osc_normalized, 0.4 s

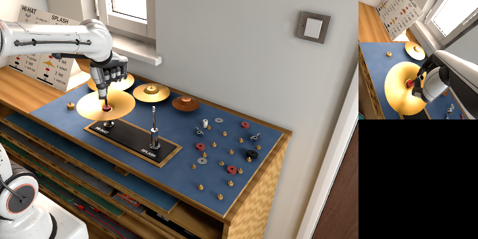R 506 106 157, 3 1 -100, 83 56 3, 3, tips 25 49 154, 26 82 156, 9 64 89, -15 60 79, -31 59 72. Base. Camera -180 -644 752, 68 45 -58, 56 -83 2

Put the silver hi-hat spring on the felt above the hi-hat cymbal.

[-0.005, -0.002, -0.104, 0.000, 0.000, 0.000, 1.00, 0.000, 0.000, 0.000, 0.000, 0.000, 0.000, 0.000, 0.000, 0.000, 0.000, 0.000, 0.000, 0.000, 0.000, 0.000, 0.000, 0.000, 0.000]
